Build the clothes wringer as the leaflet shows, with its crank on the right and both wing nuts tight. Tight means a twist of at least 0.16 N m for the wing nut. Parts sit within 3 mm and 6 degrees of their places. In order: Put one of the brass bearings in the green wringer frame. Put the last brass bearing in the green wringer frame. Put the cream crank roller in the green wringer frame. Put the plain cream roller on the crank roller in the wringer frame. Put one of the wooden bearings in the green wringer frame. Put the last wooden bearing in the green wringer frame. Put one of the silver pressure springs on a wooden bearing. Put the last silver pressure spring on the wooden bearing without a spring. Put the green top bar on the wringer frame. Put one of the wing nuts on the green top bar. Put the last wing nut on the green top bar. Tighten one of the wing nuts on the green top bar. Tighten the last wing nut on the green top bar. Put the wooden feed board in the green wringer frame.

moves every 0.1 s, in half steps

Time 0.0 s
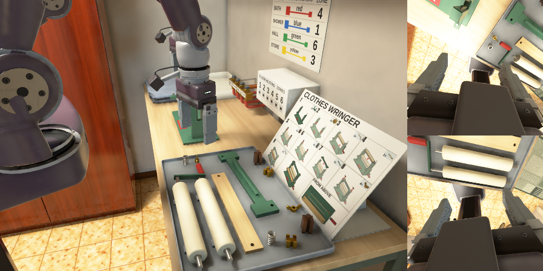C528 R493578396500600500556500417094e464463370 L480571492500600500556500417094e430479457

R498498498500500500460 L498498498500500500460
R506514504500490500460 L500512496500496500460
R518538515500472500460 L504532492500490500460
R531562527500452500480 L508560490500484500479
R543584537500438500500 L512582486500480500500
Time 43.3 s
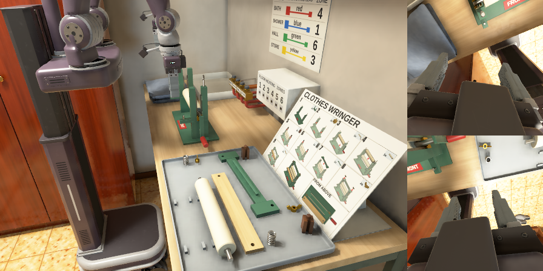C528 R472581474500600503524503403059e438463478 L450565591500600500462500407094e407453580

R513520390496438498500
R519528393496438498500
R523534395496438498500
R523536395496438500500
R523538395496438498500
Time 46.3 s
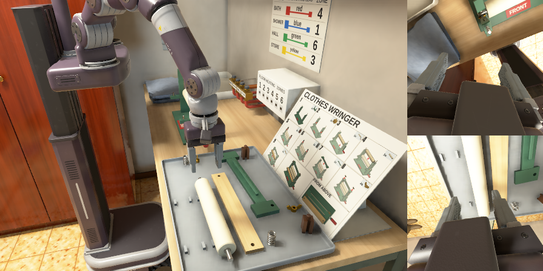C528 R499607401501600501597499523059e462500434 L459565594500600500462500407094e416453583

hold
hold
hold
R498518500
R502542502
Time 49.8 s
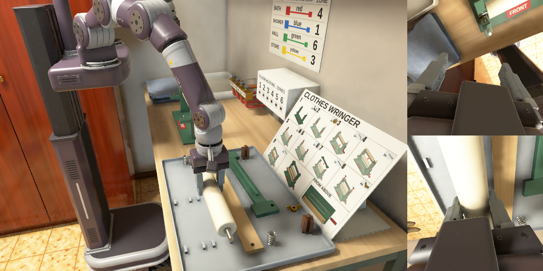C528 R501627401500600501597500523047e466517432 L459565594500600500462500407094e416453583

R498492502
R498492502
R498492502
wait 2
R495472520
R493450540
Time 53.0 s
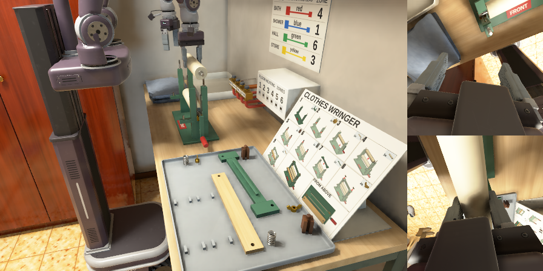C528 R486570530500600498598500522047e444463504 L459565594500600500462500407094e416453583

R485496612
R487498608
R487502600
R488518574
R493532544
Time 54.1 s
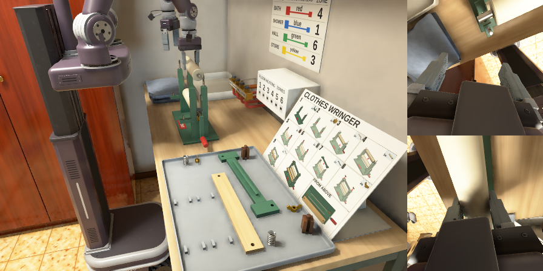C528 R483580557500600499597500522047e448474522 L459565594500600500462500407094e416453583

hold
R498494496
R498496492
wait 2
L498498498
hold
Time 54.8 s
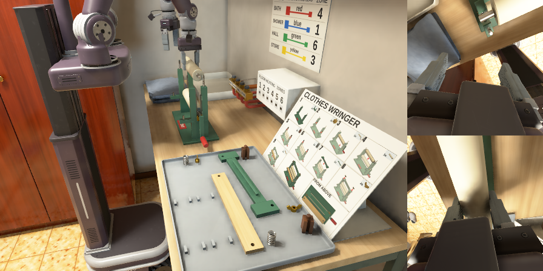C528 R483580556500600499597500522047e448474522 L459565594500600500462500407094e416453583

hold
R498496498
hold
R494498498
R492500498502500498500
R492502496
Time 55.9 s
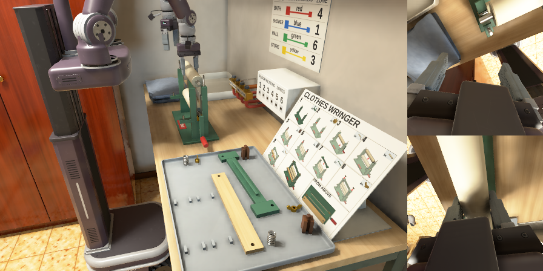C528 R482586556500600501597499522047e450477523 L459565594500600500462500407094e416453583

R498548498
R498552496
R498552496
R498548498
R498538498
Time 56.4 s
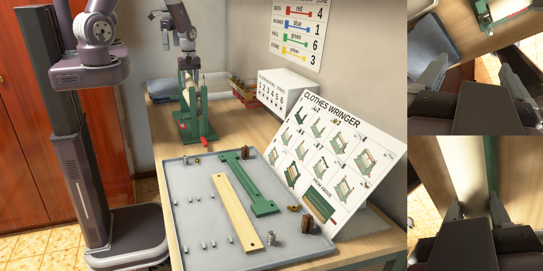C528 R482602556500600501597499522047e455487528 L459565594500600500462500407094e416453583

R498530496
R498520496
R498514498
R498504498
R498502498
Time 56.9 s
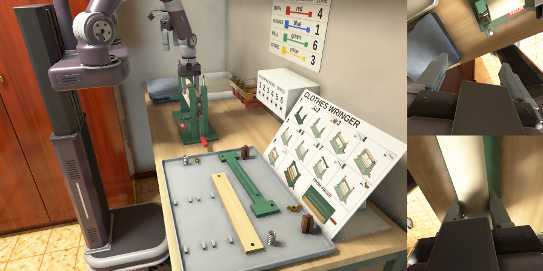C528 R482608556501600500597499522047e456491530 L459565594500600500462500407094e416453583

R498502498502500500500
hold
R498506498502500500518
hold
hold
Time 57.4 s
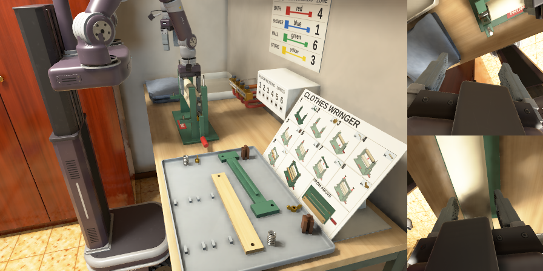C528 R482609556501600501597499522065e456492530 L459565594500600500462500407094e416453583

hold
hold
R498484498
R498464498
R502442494500502500500
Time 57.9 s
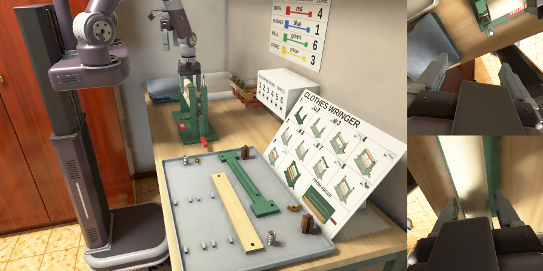C528 R482607556501600501597499522065e455489529 L459565594500600500462500407094e416453583

R506426490500504500471 L498498498500500500496
R519422475500514502500 L514500490
R535428457500524502500 L537502477
R548436443498530500500 L567506466
R558438432496534500500 L589508462
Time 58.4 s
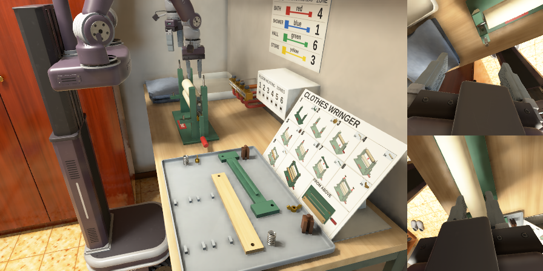C528 R489587548501600502600499507036e453476519 L467566590499600500462500407094e422456582

R562442428496536500500 L601506473
R562448428498534500500 L604504493500500498496
R562462426498524500500 L592510505500490498500
R564478422498512500500 L574518510500476496496
R568492420498506500500 L552532507500458496500
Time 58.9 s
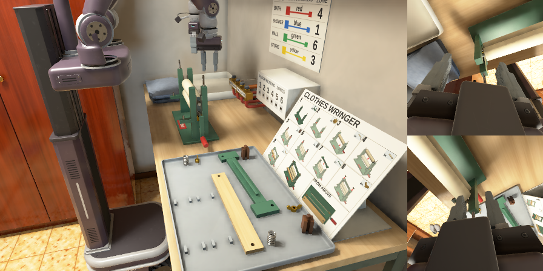C528 R504576531501600501599500483036e458472506 L490568588499600501467500406082e440466582

R570500418 L532544499500442498496
R564516422 L520552495500434498500
R558536430 L514554494500430498496
R548560441 L514552494500430498500
R543578449 L514552494500430498496
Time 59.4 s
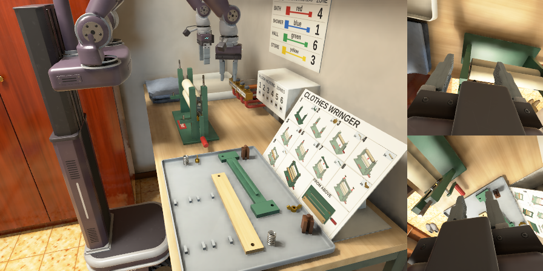C528 R523583510500600500598500481036e470481498 L499583587499600500530501404074e450476582

R541586451 L514554494500432498500
R539588451 L514554494500432498496
R539588453 L514552494500430498500
R539586455 L516552494500430498496
R533576459 L516552496500430498500
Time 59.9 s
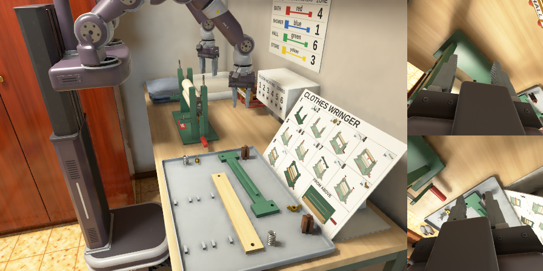C528 R533604499500600500598500481036e483502492 L503596586499600501577501437062e458487582

R525560467 L514552496500432498496
R513536480 L512554494498432498500
R504512492 L512552494498432498496
L512546496500440498500
L510534498500454498496
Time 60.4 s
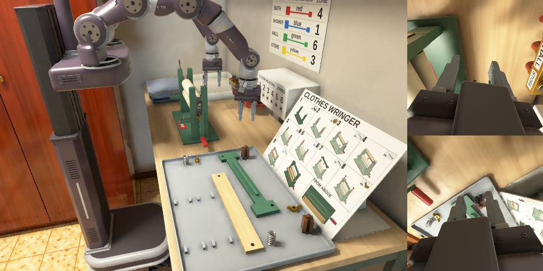C528 R538615493500600500598499481036e486511489 L508612584499600500600501501054e464500581

L504520498500472498500
L500506498500490500496
L498500500500498500500
L498498500500500498496
hold
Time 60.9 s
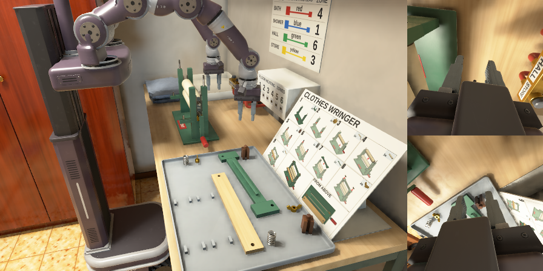C528 R538615493501600500598499481036e486511489 L508615583499600500599501514042e465503581

L496498500500500500496
hold
hold
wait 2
R498498504
L498498500500500500503
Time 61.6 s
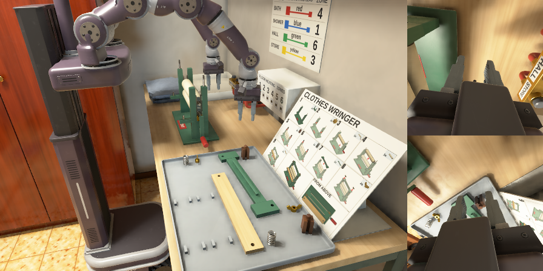C528 R538615493501600500598499481036e486511489 L508615583500600500599500514038e465503581

hold
hold
L498498502500500500496
hold
hold
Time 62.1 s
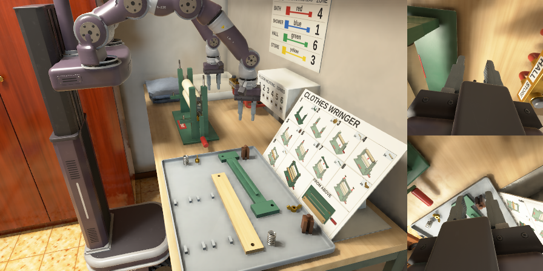C528 R538615493501600500598499481036e486511490 L508615584499600500599501514037e465503581

hold
B500497500
B500490500
B500482500
B500473500
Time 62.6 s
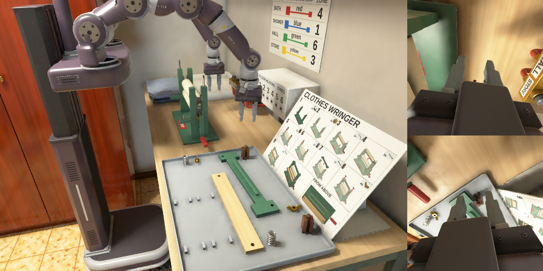C528 R539615489501600499598499481036e487511486 L509615579499600500599501514037e466503577

B500464500
B500456500
B500449500
B500444500
B500439500
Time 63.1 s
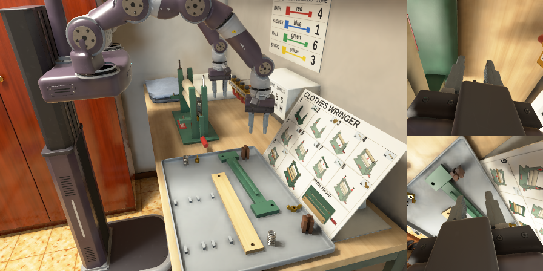C528 R545615463501600500598499481036e492511462 L515615553499600500599501514037e471503553

B500436500
B500432500
B500430500
B500430500
B500431500
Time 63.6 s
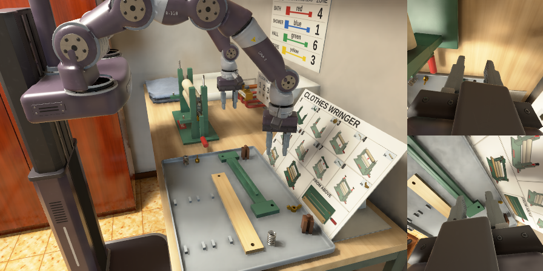C528 R552615430501600500598499481036e500511426 L523615520499600500599501514037e479503518

B500433500
L496498502 B500437500
B500441500
B500446500
B500452500
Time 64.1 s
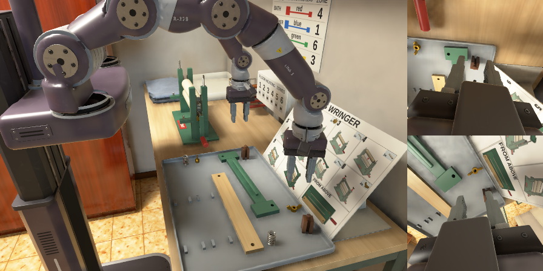C528 R560615395501600500598499481036e507511394 L530615485499600500599501514037e486503486

B500459500
B500467500
B500476500
R496496504 B500485500
B500493500
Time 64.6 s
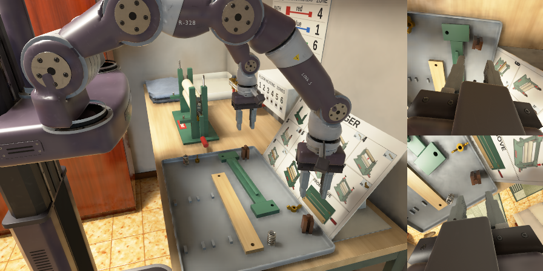C528 R563615381501600500598499481036e511511378 L533615471499600500599501514037e490503470

hold
hold
hold
hold
R500516498500498500500 L500516498
